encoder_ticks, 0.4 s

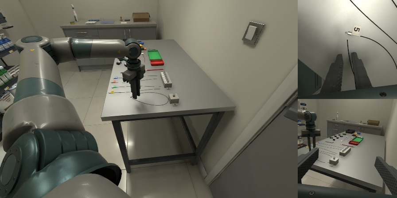R joints 41 25 -7 125 -93 71 -7, 565 -67 263, 31 94 -10, 95 -32 -6, 128. L joints -48 101 48 115 -84 86 136, 469 499 46, 0 0 -100, 97 23 0, 20. Torso joints 603. Camera 115 60 488, 55 53 -64, 69 -72 0
2516,2334,1963,3473,989,2852,1965,128,1502,3202,2593,3355,1096,3026,3600,20,603

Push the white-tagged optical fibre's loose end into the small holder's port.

2515,2334,1964,3473,989,2852,1964,128,1481,3211,2561,3350,1078,2978,3594,16,604
